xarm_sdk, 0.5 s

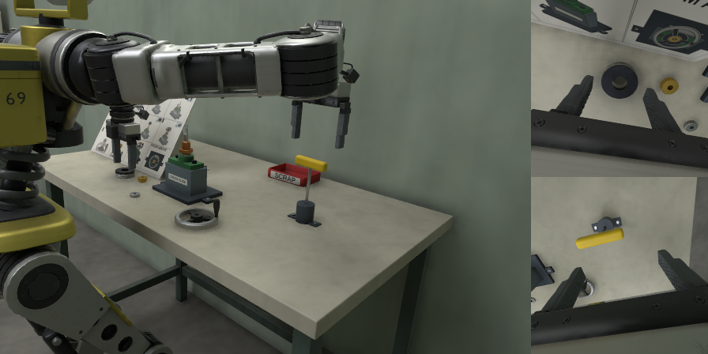R 434 -350 214, 0 0 -100, 1 -100 0, 104. L 311 240 44, 0 0 -100, 0 -100 0, 72. Base. Camera -297 -838 388, 72 62 -30, 66 -74 6
right.set_servo_cartesian([434.4, -349.9, 214.4, 179.9, 0.3, 0.3])
right.set_gripper_position(806)
left.set_servo_cartesian([311.3, 239.6, 44.3, -180.0, -0.2, 0.1])
left.set_gripper_position(560)
base.move(0.0, 0.0, 0.0)

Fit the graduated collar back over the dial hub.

right.set_servo_cartesian([434.8, -349.7, 214.2, 179.9, 0.3, 0.3])
left.set_servo_cartesian([311.6, 239.5, 15.3, -180.0, -0.2, 0.1])
